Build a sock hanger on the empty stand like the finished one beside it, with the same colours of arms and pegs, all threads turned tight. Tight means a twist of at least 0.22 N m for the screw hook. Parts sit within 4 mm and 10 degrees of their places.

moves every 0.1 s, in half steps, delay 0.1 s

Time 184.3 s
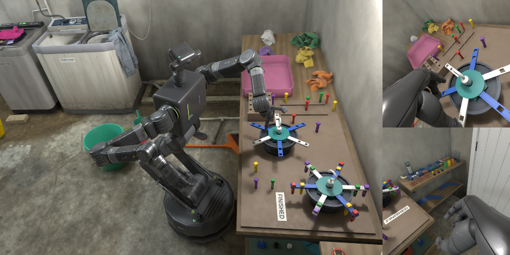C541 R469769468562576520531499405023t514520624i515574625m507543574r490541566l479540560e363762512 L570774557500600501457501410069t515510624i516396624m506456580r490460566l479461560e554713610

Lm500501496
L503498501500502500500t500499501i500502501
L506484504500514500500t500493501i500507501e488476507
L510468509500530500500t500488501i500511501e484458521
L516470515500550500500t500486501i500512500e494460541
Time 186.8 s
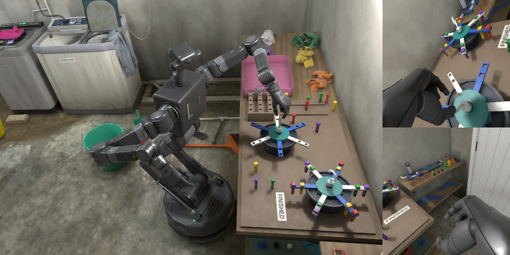C541 R468769468562576520531499405023t514520624i515574625m507543574r490541566l479540560e363762512 L587775569500600501429499570012t515473624i515434625m506457575r490460566l479461560e565721666

L503500503500502500500
L503500503500502500500
L503500501
hold
hold
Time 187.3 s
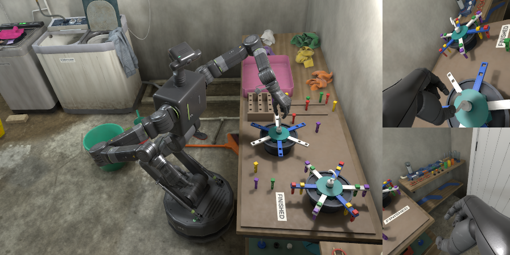C541 R468769468562576520531499405023t514520624i515574625m507543574r490541566l479540560e363762512 L587775570500600501430499572012t515473624i515434625m506457575r490460566l478461560e565722666

hold
L503518501
L503534501
L501540502
L503532501498506501500
L503520501498534501500e501516515
L503508501500564500500
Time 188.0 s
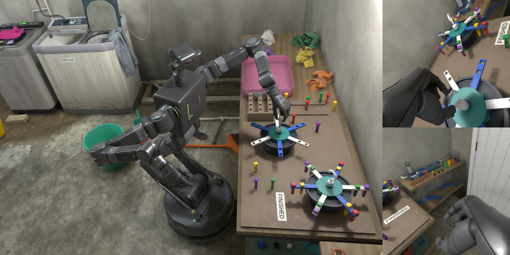C541 R469769468562576520531499405023t514520624i515574625m507543574r490541566l479540560e363762512 L587781570500600501431499572012t515473624i515434625m506457575r490460566l478461560e566725666

L503498501500582500500
L503498501500586500500
L503498501498588501500e519570495
L503500501500594500500e524590474
L503500501500602500500
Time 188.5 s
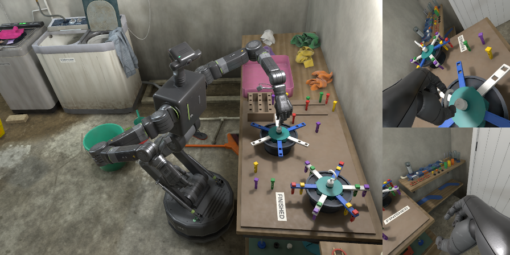C541 R469769468562576520531499405023t514520624i515574625m507543574r490541566l479540560e363762512 L587782570500600501489499599013t516473624i515433625m506457575r490460566l478461560e568735669

L503500501500612500500t499500500
L502498499500618500500t498500500i500501500
L500500500498594501500
L500500500498552501500
hold
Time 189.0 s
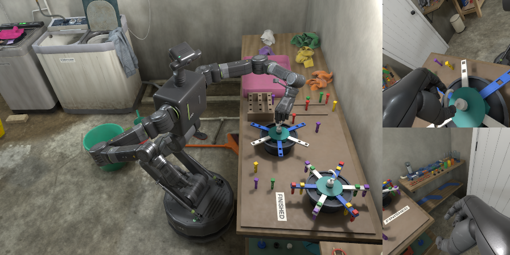C541 R469769468562576520531499405023t514520624i515574625m507543574r490541566l479540560e363762512 L587782570500600500570500571013t516473625i515434625m506457575r490460566l478461560e573747652

Lt498499500
hold
hold
L501476502500484500500
L501454502500464500500
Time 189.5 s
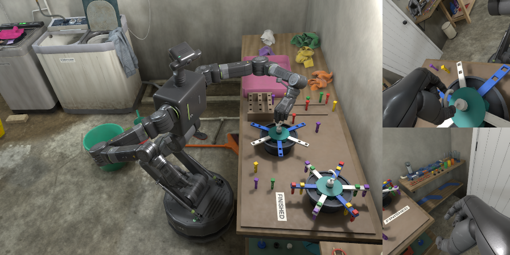C541 R469769468562576520531499405023t514520624i515574625m507543574r490541566l479540560e363762512 L587782570500600500575500567013t515473625i515434625m506457575r490460566l478461560e573746651

L503458501499430498500e492468559
L501482502502402499500e486470578
L501498504500394500500t501500500e481470582
L501500504498396501500
L501498502497400499500e481458546
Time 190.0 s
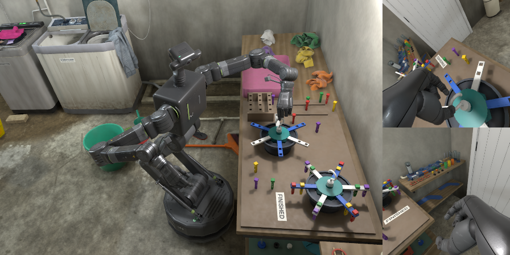C541 R469769468562576520531499405023t514520624i515574625m507543574r490541566l479540560e363762512 L587776570501600501523499597012t514473625i515434625m506457575r490460566l478461560e571740664

L500500500498402501500
L500498500498404501500
L502500499500402500500e494456483
L502498499500400500500e494444462
L504500499500394500500
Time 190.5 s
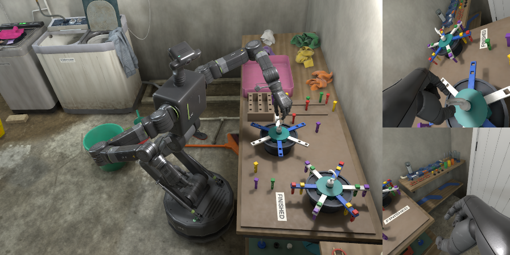C541 R468769469562576520531499405023t514520624i515574625m507543574r490541566l479540560e363762512 L587776570500600501436499577012t515473625i515434625m506457575r490460566l478461560e567728666

L504498499500386500500e498448415
L504500499500380500500
L503498501500380500500e493464391
L503500501500380500500
L503500501501380502500e481474387
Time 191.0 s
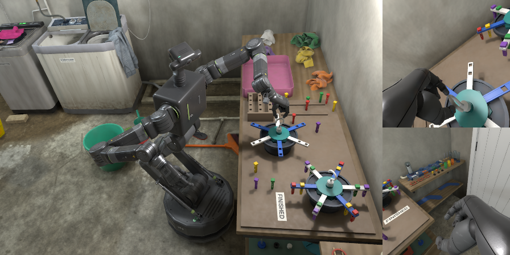C541 R468769468562576520531499405023t514520624i515574625m507543574r490541566l479540560e363762512 L587776570500600500400500499012t515473625i515434625m506457575r490460566l478461560e567719649

L501502502501378502500e471468387
L501500502503380501500e460464393
L500516500502412499500e471482421
L500538500e491506459
L501540504500520500500e503504503
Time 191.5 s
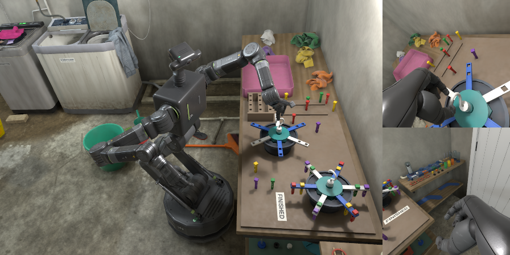C541 R468769468562576520531499405023t514520624i515574625m507543574r490541566l479540560e363762512 L587778569500600500447500415012t515473625i515434625m506457575r490460566l478461560e560713623

L504524505499570503500e513500546
L501502504499602503500
L499498503500612500500
L498498501500612500500
L500498500500612500500e512510600
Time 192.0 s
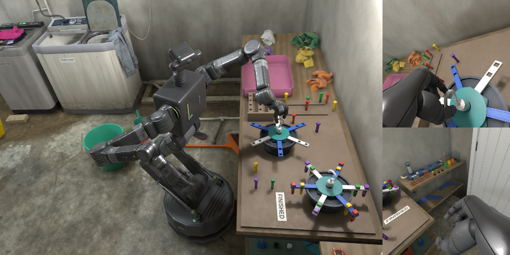C541 R469769468562576520531499405023t514520624i515574625m507543574r490541566l479540560e363762512 L587783570499600500409500458013t516473625i515434625m506457575r490460566l478461560e563712635

L500498500498610501500
L501498502498610501500e506528600
L501500502498608501500t498500500
L501498502498606501500t497500499
L503498501498598501500e502540561
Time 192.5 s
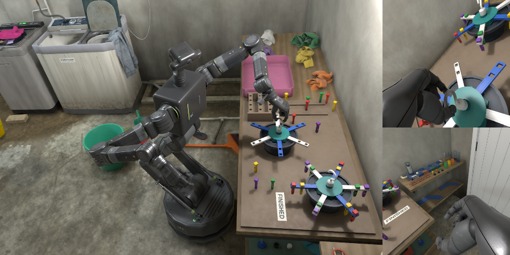C541 R469769468562576520531499405023t514520624i515574625m507543574r490541566l479540560e363762512 L587783570500600501418499557012t516472625i515433626m506457575r490460566l478461560e565720663

L503500501498592501500
L504498500498586501500
L504498500498588501500e518568513
L504498499500588500500e526590495
L503500501500592500500t499500500
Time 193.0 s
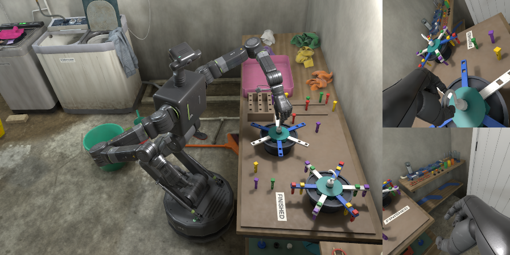C541 R468769468562576520531499405023t514520624i515574625m507543574r490541566l479540560e363762512 L587782570501600501475499597013t515473624i515433626m506457575r490460566l478461560e567730669

L503500501501600502500
L503498501500606500500i500502499
L502500499500610500500
L502500499498594501500
L502500499500556500500t500499500i501502500
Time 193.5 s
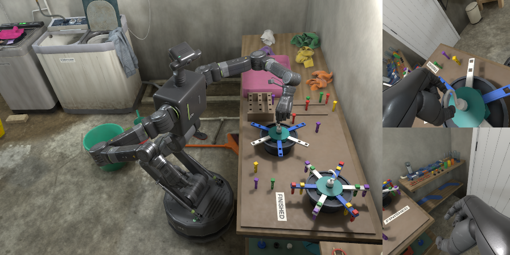C541 R469769468562576520531499405023t514520624i515574625m507543574r490541566l479540560e363762512 L587782570500600500564500577013t515473624i515434625m506457575r490460566l478461560e573745653

Lt501494499i501506499m500500498r500499498l500500499
L501498504t501490498i502510498m500500497r500500497l501500497
L501498504500500500500t500494499i501505499m500500497r500500497
Lt499499500i499500500m500500497r500500497
L501498502t499501500m500500497r500500497l500500498
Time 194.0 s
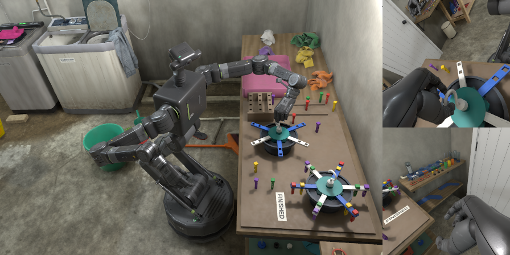C541 R469769468562576520531499405023t514520624i515574625m507543574r490541566l479540560e363762512 L587782570501600500575500566004t516467623i516440624m506457572r490460564l479461557e573745650

L501480502500492500500i499499500m500500497
L501458502500480500500t499501500i500499500m500499498r500499498l500499498
L503460501500446500500i500498500r500499500e492472548
L501480502500410500500t499501500m500500501l500500501
L501496504500392500500t500504501i500496501m500500506r500500505l500501504
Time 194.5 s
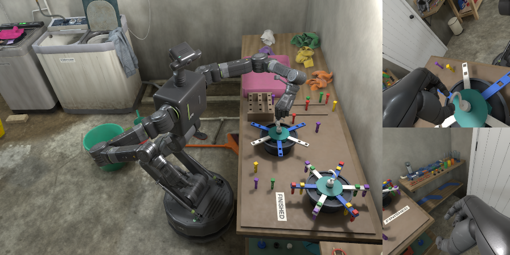C541 R469769468562576520531499405023t514520624i515574625m507543574r490541566l479540560e363762512 L587776569500600501557499582008t515469623i516437625m506456568r490459561l479460555e572741658

L501500504499394498500l500501504e478462572
L501500502497400499500m500501503r500501503l500501503
L500498500498406501500m500500501r500500502
L500498500498408501500e485456512
L502498499500406500500
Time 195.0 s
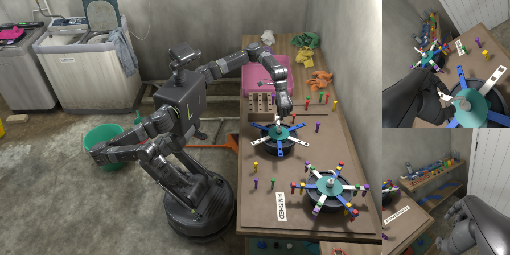C541 R468769468562576520531499405023t514520624i515574625m507543574r490541566l479540560e363762512 L587776570501600501481499598013t515473624i516434625m506457574r491460566l478461559e568733669

L502500499500404500500e490444474
L502500499498398501500
L502498499498390501500e495446429
L502500499500382500500
L504498499500380500500e492454394
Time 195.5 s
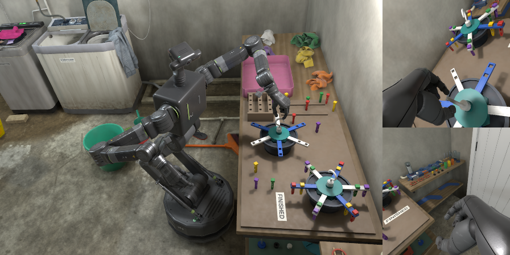C541 R468769468562576520531499405023t514520624i515574625m507543574r490541566l479540560e363762512 L587776570499600500414499551013t515473624i516434625m507457574r491460566l478461559e566721662

L504500499500380500500
L503500501500380500500
L501502502501378502500e488496389
L501500502501378502500e476488391
L501510502501398502500e477494410
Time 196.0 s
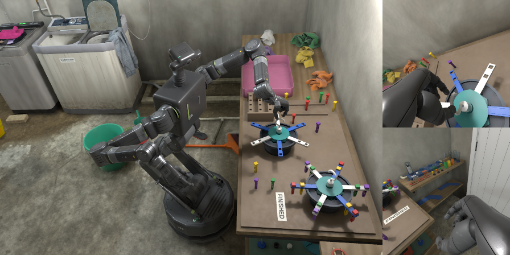C541 R468769468562576520531499405023t514520624i515574625m507543574r490541566l479540560e363762512 L587776570500600499417500444013t515473624i516433625m507457574r491460566l478461559e562713631

L500530500501438502500
L501542502501494502500
L501530504501552502500
L501510504500590500500
L501500502500606500500
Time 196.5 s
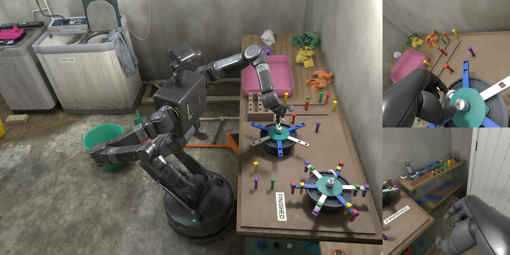C541 R469769468562576520531499405023t514520624i515574625m507543574r490541566l479540560e363762512 L587783570499600500426500432013t515473624i516433625m507457574r491460566l478461559e563715630

L498498501500610500500
L500498500498610501500t499500500i499501500
L500498500498608501500e509518603
L501498502500610500500t498500500
L501500502500608500500e503532593
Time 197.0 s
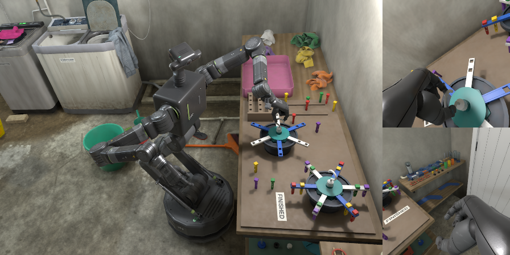C541 R469769468562576520531499405023t514520624i515574625m507543574r490541566l479540560e363762512 L587783570499600501401499510014t516473624i515432626m507457574r491460566l478461559e566717650

L501500502498604501500i501502499
L501500502499600503500t498500500i501503499
L503500501499594503500
L504498500498590501500t498500500
L503498501498588501500
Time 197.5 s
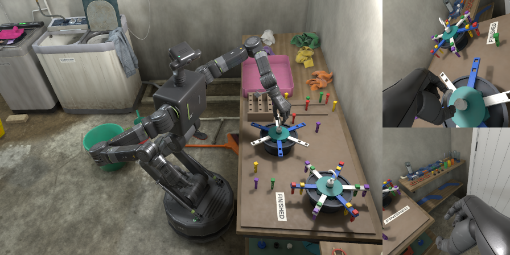C541 R469769468562576520531499405023t514520624i515574625m507543574r490541566l479540560e363762512 L587783570500600501452499587013t515473624i515433625m507456574r491460566l478461559e567728669

L503498501500590500500i500503500e520576497
L503500501500594500500
L503502503500600500500
L503500501500606500500
L503500501500610500500t499499500i500502499
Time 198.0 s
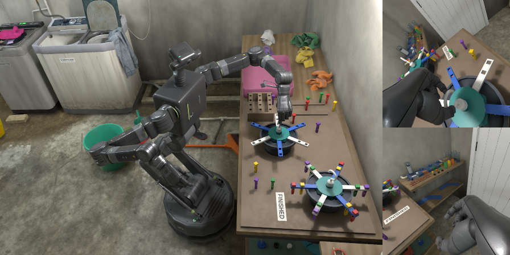C541 R469769468562576520531499405023t514520624i515574625m507543574r490541566l479540560e363762512 L587783570501600501521499598013t515473625i515434626m507456574r491460566l478461559e570741665

L502500499500600500500
L502500499500560500500
L501498502500524500500i500501500
Lt499500499i500499500
L501500502i500498500
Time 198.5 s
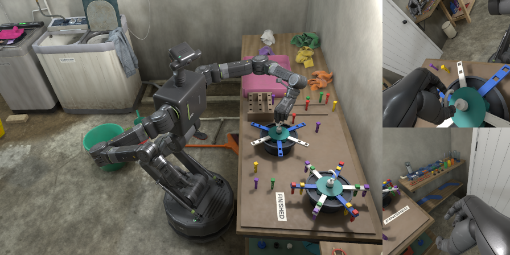C541 R469769468562576520531499405023t514520624i515574625m507543574r490541566l479540560e363762512 L587782570500600500575500566012t515473625i515435625m507456574r491460566l478461559e573745650

hold
Li500499501
L503492501500494500500
L503470501500480500500
L503456501500458500500e494472536
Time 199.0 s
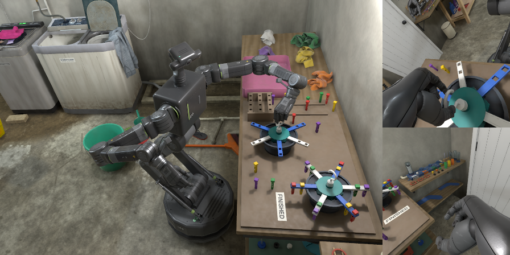C541 R469769468562576520531499405023t514520624i515574625m507543574r490541566l479540560e363762512 L587782570500600500574500568013t515473624i515433626m507456574r491460566l478461559e573744651

L501466502500424500500e489472568
L501488504500400500500t501500501e484474583
L501498504499392498500e478464579
L501498502497398499500
L498500501498402501500
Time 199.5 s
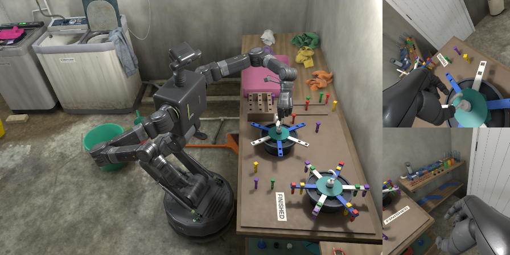C541 R469769468562576520531499405023t514520624i515574625m507543574r490541566l479540560e363762512 L587776570501600501511499599013t515473625i515433626m507456574r491460566l478461559e569736667

L500498500498408501500e484454519
L502498499498440501500
hold
hold
hold
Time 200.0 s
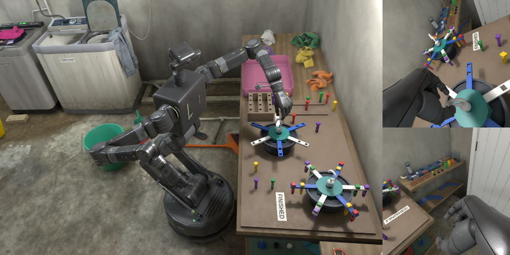C541 R468769468562576520531499405023t514520624i515574625m507543574r490541566l479540560e363762512 L587776570500600500460500592013t515473625i515433626m507456574r491460566l478461559e567730670

L503500501500486500500
L503500501500470500500
L500500500500442500500
L500500500500418500500e503478467
L502498499500400500500
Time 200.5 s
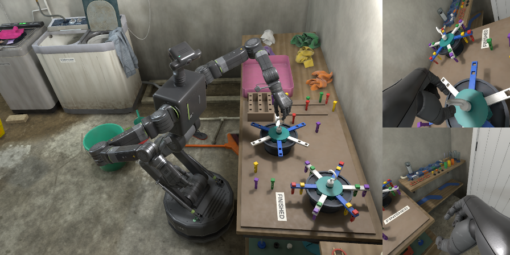C541 R469769468562576520531499405023t514520624i515574625m507543574r490541566l479540560e363762512 L587777570500600501443500582013t515473625i515433626m507456574r491460566l478461559e567728668

L504498499500390500500
L504498500500384500500
L503500501500382500500e495462395
L503500501500380500500e488464387
L503500501502380499500e484474389
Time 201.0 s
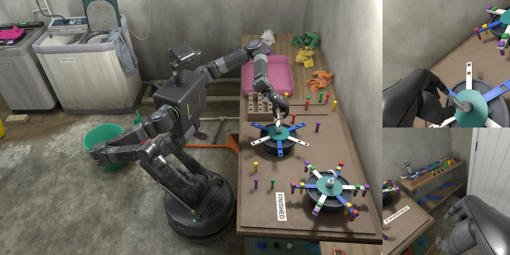C541 R468769468562576520531499405023t514520624i515574625m507543574r490541566l479540560e363762512 L587777570500600500400500503013t515473625i515433626m507456574r491460566l478461559e567720650

L501500502503380501500e474470390
L501500502501382502500e463464394
L501512502500410500500e471480421
L501536502500456500500e491506459
L501542504500514500500
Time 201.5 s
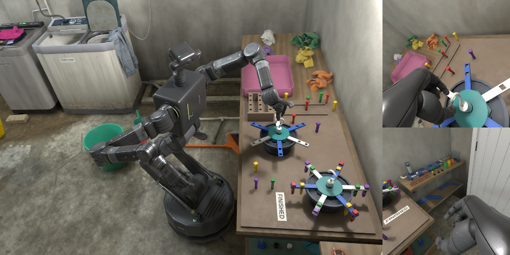C541 R468769468562576520531499405023t514520624i515574625m507543574r490541566l479540560e363762512 L587777570500600500441500419013t515473625i515433626m507456574r491460566l478461559e561713625

L503524503500566500500
L501506502500598500500
L499498503500608500500
L498498501500612500500i500501499
L500498500501610502500
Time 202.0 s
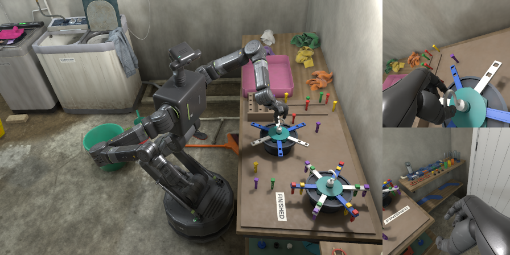C541 R469769468562576520531499405023t514520624i515574625m507543574r490541566l479540560e363762512 L587783570500600500405500468013t516473625i515433626m507456574r491460566l478461559e564714640

L501498502501610502500t498500499
L501500502498610501500e506530602
L501500502498608501500
L501498502498604501500t497500500
L503498501498598501500i500502500
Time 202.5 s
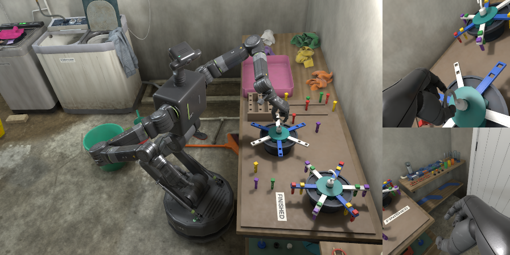C541 R469769468562576520531499405023t514520624i515574625m507543574r490541566l479540560e363761512 L587783570500600501418499557013t516472624i515433625m507456574r491460566l478461559e566721663

L503498501498592501500e502538544
L504498500498586501500
L504498500499586503500e514560510
L504500500499590503500e524588495
L505500502501596502500e526594471
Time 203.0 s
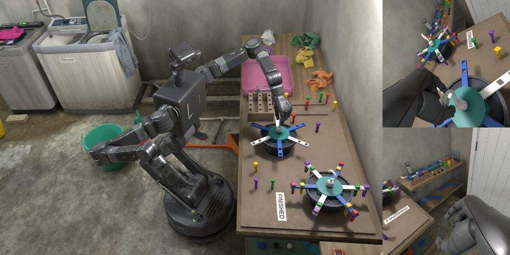C541 R468769468562576520531499405023t514520624i515574625m507543574r490541566l479540560e363761512 L587783570501600501474499597013t515473624i515433625m507456574r491460566l478461559e567730669

L503500503500602500500
L503500501500608500500
L502500499500610500500t498501500
L502498499501594502500i500502499
L500498500501554502500
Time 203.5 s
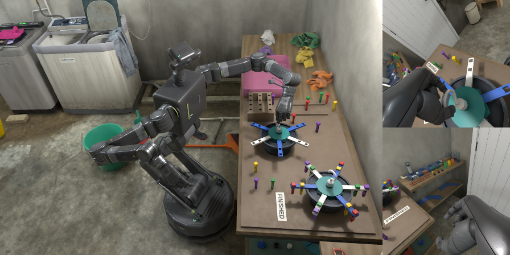C541 R469769468562576520531499405023t514520624i515574625m507543574r490541566l479540560e363761512 L587783570501600500558499582012t515472624i515434625m507456574r491460566l478461559e572746656

L501500502500518500500
Lt499500500
hold
L503496501500498500500i500500501
L502478499500486500500
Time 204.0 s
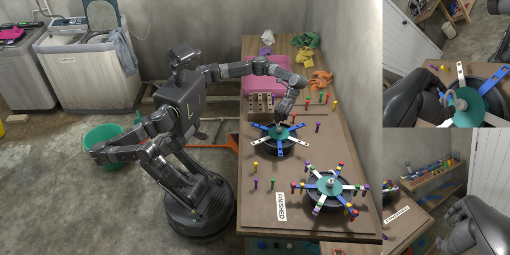C541 R469769468562576520531499405023t514520624i515574625m507543574r490541566l479540560e363761512 L587783570500600500575500566012t515473624i515435625m507456574r491460566l478461559e573747650

L503458501500466500500
L501460502502432499500e492472559
L501480504502404499500i500499500e485470585
L501496504500394500500t501500500e481468582
L501498502498396501500
